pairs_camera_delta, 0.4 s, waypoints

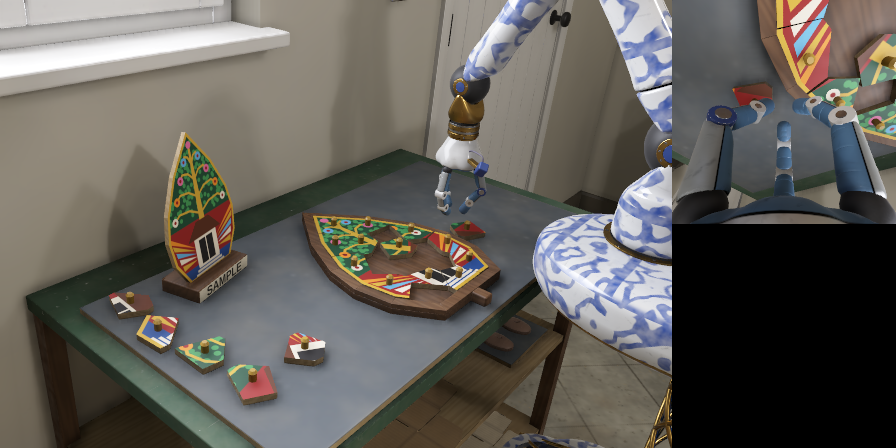R 238 -38 1346, -5 89 45, -97 -15 19, 25, tips 0 -21 146, 18 10 146, -18 10 146. Base. Camera 653, 6 -89 -45

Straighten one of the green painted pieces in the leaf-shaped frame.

position x=-88 y=+27 z=-63 rotation rx=-0.1 ry=+0.0 rz=+0.1 grip=-9 thumb thumb_x=+0 thumb_y=+2 thumb_z=+0 index index_x=-3 index_y=+0 index_z=+0 middle middle_x=+3 middle_y=-1 middle_z=+0 | base forward=+0 left=+0 turn_left=+0.0
